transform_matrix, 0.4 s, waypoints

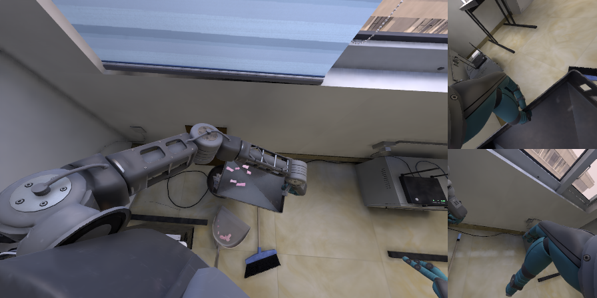R 348 -467 874, 0 0 -100, 100 0 0, 96, tips 15 -12 123, 21 106 124, 4 106 125, -13 107 122. L 458 -161 619, -6 23 -97, -24 94 24, 0, tips 20 -31 123, 20 -42 109, 5 -35 96, -9 -29 88. Base. Head 37 69. Camera 204 34 1382, 29 22 -93, 61 -80 0
right matrix: 0.000 1.000 0.000 0.348 1.000 0.000 -0.001 -0.467 -0.001 0.000 -1.000 0.874; gripper: 0.096; thumb: 0.015 -0.012 0.123; index: 0.021 0.106 0.124; middle: 0.004 0.106 0.125; ring: -0.013 0.107 0.122
left matrix: -0.970 -0.236 -0.063 0.458 -0.245 0.943 0.227 -0.161 0.006 0.236 -0.972 0.619; gripper: 0.000; thumb: 0.020 -0.031 0.123; index: 0.020 -0.042 0.109; middle: 0.005 -0.035 0.096; ring: -0.009 -0.029 0.088
base: 0.000 0.000 0.000
head: 0.650 1.202

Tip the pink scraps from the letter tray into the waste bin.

right matrix: 0.000 1.000 0.000 0.348 1.000 0.000 0.001 -0.466 0.001 0.000 -1.000 0.874
left matrix: -0.972 -0.237 -0.003 0.466 -0.237 0.970 0.061 -0.201 -0.011 0.060 -0.998 0.548; thumb: 0.022 -0.064 0.108; index: 0.019 -0.030 0.100; middle: 0.006 -0.033 0.095; ring: -0.009 -0.033 0.093
